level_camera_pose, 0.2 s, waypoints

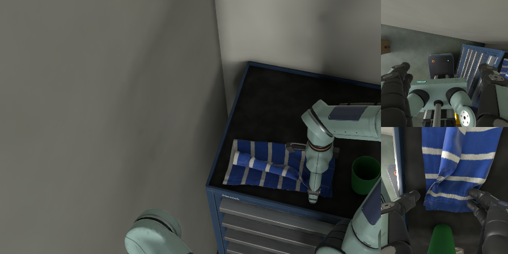R 172 1586 821, 0 100 0, 23 0 97, 114, tips 0 -69 177, 15 66 178, -15 67 178. L -185 1330 438, 0 100 0, 8 0 100, 152, tips 0 92 177, 15 -91 178, -15 -91 178. Camera 2569, -9 84 53, 99 11 0
R543896455500600500523500597114t500500500i500500500m500500500 L454832360500600500508500600152t500500500i500500500m500500500

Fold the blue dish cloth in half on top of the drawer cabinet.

R543895455500600498523502597112t500499499m500497501
